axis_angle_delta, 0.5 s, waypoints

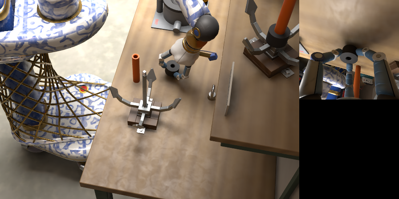R 422 -304 40, -28 26 -92, -64 -76 -2, 39, tips 0 -27 146, 24 13 146, -23 15 146. Base. Camera 223 -1198 1127, 8 58 -81, 99 -13 0

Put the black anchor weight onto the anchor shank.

position: -2.9 -1.2 12.5; rotation: -0.04 -0.07 1.00 29.1; gripper: 2.5; thumb: 0.0 2.2 -1.0; index: -2.6 -1.4 -1.4; middle: 2.5 -1.7 -1.4
base: 0.0 0.0 0.0
